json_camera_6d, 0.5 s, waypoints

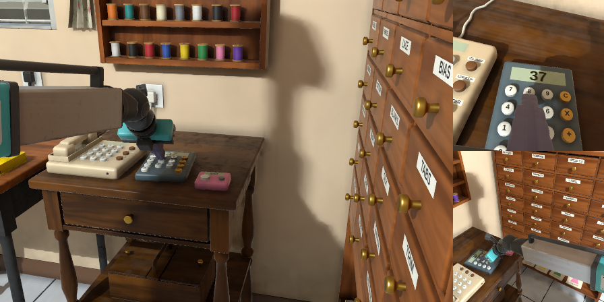R -181 8 1145, 8 40 91, 99 4 -11, 0. Camera 455, 0 -94 -35
{"arm": {"position": [-0.181, 0.008, 1.145], "rotation": [0.079, -0.916, 0.394, 0.993, 0.039, -0.109], "gripper": 0.000}}

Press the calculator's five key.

{"arm": {"position": [-0.181, 0.002, 1.142], "rotation": [0.079, -0.915, 0.395, 0.993, 0.038, -0.110], "gripper": 0.000}}
